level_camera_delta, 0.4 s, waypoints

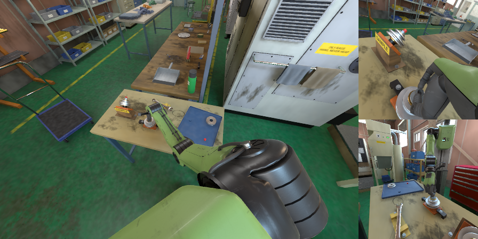R -220 675 511, -25 97 -7, -26 0 96, 6, tips 18 32 106, 18 61 108, 7 45 63, -10 43 56. Base. Head -32 54. Camera 1614, 0 80 59, 100 0 0

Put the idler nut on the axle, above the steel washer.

R500509500500500500494t500507496i501493496m500500500r500500500 B500500500 E502500
